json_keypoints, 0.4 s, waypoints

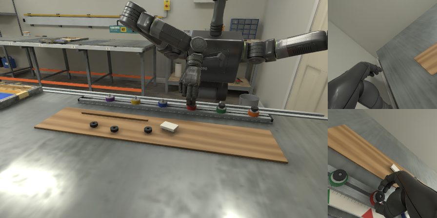R 472 -75 45, 0 0 -100, 100 -10 0, 31, tips 15 24 124, 24 69 125, 6 70 125, -10 41 65, -21 40 58. L 504 383 332, 0 -1 -100, -100 0 0, 96, tips 15 12 123, 21 -106 124, 4 -106 125, -13 -107 122, -28 -104 102. Base. Camera 1186 -51 337, -89 -17 -42, -20 98 2
{"right": {"points": [471.7, -75.0, 164.7, 446.5, -72.9, 44.7, 497.0, -77.8, 44.7], "thumb": [14.9, 23.9, 124.2], "index": [23.8, 69.2, 124.9], "middle": [6.1, 70.1, 125.2], "ring": [-9.9, 40.6, 65.0], "little": [-21.5, 39.9, 58.5]}, "left": {"points": [504.1, 383.2, 452.3, 445.9, 382.6, 332.4, 561.9, 382.7, 332.2], "thumb": [15.1, 12.0, 123.1], "index": [21.1, -105.7, 124.2], "middle": [4.0, -106.2, 125.3], "ring": [-12.5, -106.9, 121.5], "little": [-28.1, -104.4, 102.2]}, "base": [0.0, 0.0, 0.000]}

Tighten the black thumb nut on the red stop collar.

{"right": {"points": [472.1, -75.6, 165.1, 452.1, -91.8, 45.2, 491.9, -59.6, 45.1], "thumb": [14.8, 24.0, 124.2], "index": [23.8, 69.3, 124.9], "middle": [6.0, 69.4, 125.7], "ring": [-9.9, 40.6, 65.1], "little": [-21.1, 39.4, 59.2]}, "left": {"points": [503.9, 382.9, 452.7, 445.8, 382.8, 332.7, 561.8, 382.8, 332.6]}, "base": [-0.1, -0.1, 0.000]}
